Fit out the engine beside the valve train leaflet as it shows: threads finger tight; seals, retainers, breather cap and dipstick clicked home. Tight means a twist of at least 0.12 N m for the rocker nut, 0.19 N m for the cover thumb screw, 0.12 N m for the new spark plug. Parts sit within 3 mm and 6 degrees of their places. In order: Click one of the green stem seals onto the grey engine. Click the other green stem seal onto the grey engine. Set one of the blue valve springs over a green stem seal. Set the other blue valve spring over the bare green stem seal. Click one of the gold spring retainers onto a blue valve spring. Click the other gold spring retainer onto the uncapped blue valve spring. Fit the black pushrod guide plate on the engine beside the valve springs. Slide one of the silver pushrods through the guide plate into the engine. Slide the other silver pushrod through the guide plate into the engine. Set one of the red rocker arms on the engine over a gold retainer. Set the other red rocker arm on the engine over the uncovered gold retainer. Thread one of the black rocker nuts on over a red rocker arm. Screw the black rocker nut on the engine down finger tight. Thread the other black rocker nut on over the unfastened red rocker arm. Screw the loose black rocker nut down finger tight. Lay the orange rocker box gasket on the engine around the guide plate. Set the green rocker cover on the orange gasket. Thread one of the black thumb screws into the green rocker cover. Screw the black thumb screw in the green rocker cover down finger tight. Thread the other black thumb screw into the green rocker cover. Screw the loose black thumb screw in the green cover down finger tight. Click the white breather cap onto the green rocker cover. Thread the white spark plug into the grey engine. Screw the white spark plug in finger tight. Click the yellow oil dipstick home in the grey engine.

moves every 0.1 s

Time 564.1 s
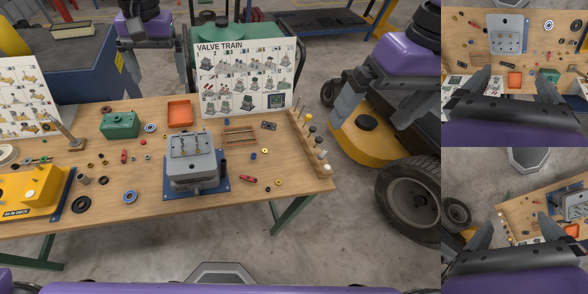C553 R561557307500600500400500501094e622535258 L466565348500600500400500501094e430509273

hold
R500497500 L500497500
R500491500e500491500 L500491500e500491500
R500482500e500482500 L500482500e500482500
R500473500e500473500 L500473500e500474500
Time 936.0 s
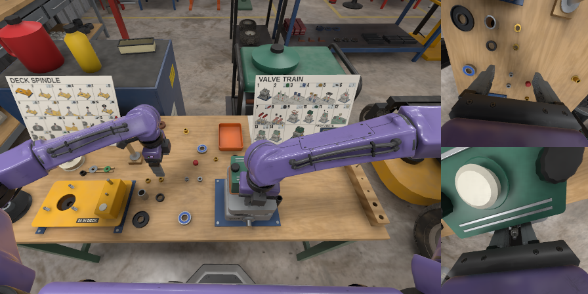C553 R525637303500600500600500491026e600547294 L449647341500600500499500600080e387581286

R500500500500500500495
hold
R500500499500500500495
hold
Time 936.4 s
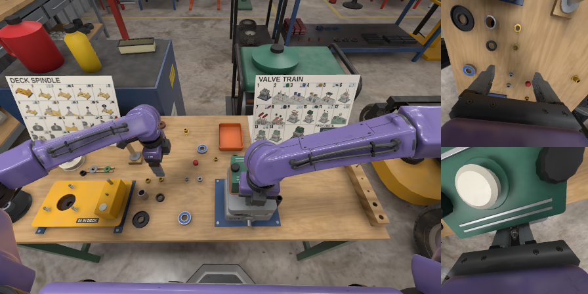C553 R525637303501600500600499491021e600547294 L449647341500600500499500600080e387581286

hold
hold
R500500500500504500495
R500501500500511500500
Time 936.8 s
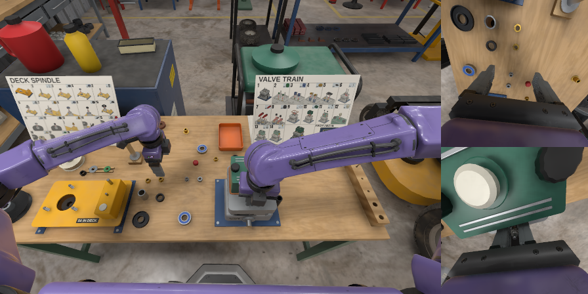C553 R525637303500600500599500489020e600547294 L449647341500600500499500600080e387581286

R500501500500526500505
R500501500500544500500e493488499
R500501500500558500500
R500501500500567500500e489481497
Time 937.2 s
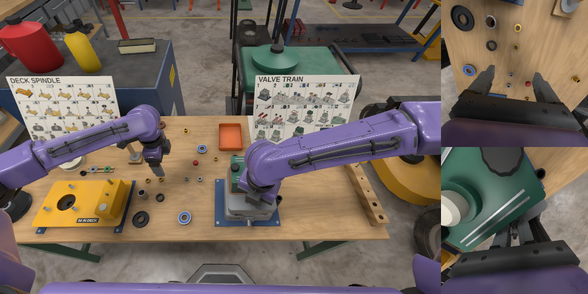C553 R525638303500600500584500446020e598544294 L449647341500600500499500600080e387581286

R500501500500570500500
R500501500500572500500e486478496
R499501500500572500500
R499501500500572500500e482477495
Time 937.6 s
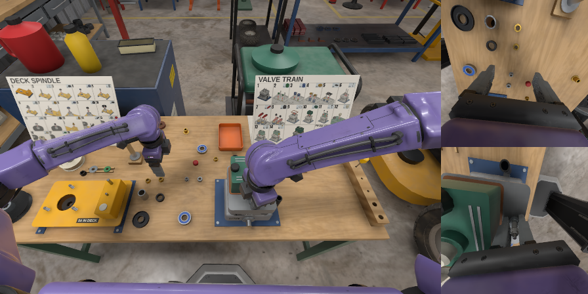C553 R525638303500600500523500403020e594537292 L449647341500600500499500600080e387581286

R499501500500572500500
R499501501500572500500e478476493
R499501501500572500500
R499501501500572500500e474475491
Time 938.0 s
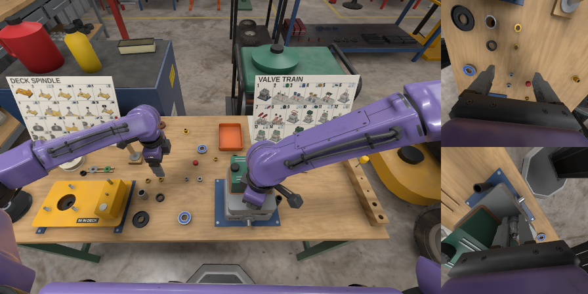C553 R525638303500600500448500414020e588529290 L449647341500600500499500600080e387581287

R499501501500572500500
R499501501500572500500e470475488
R500500501500560500500
R500500502500540500500
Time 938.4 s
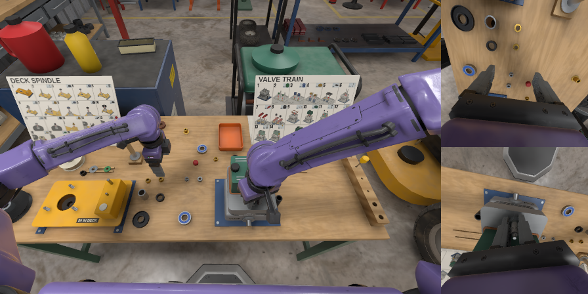C553 R525638303500600500405500470020e579521286 L449647341500600500499500600080e387581286

hold
R500500501
hold
hold
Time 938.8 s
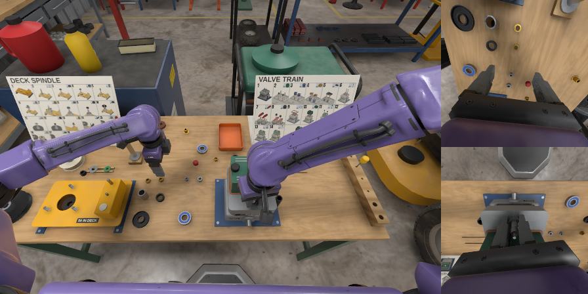C553 R525638303500600500402500480021e577519285 L449647341500600500499500600080e387581286

hold
R500500501500501500510
R500500501500501500503
R500495501
R500485499
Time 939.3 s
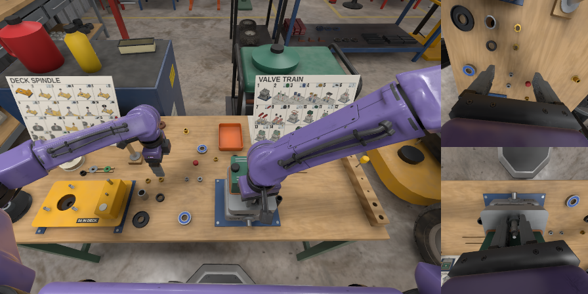C553 R525638303500600500402500481024e577519285 L449647341500600500499500600080e387581286

R500471499
R500459499e523489478
R504453501500499500500e529490474
R511452504501497500500e534493472
